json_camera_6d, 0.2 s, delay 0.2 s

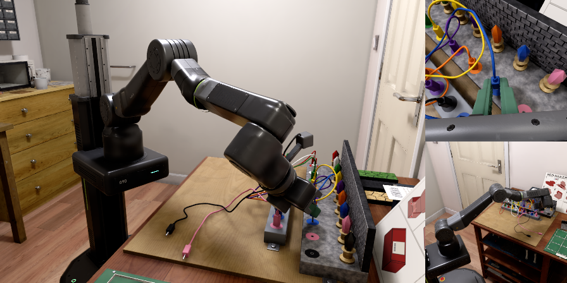R 204 141 678, 62 54 57, 52 26 -81, 11. Camera 407, 0 -95 -30
{"arm": {"position": [0.204, 0.141, 0.678], "rotation": [0.589, -0.798, 0.125, 0.521, 0.257, -0.814], "gripper": 0.011}}

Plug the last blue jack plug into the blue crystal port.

{"arm": {"position": [0.205, 0.151, 0.681], "rotation": [0.589, -0.798, 0.125, 0.521, 0.258, -0.814], "gripper": 0.000}}
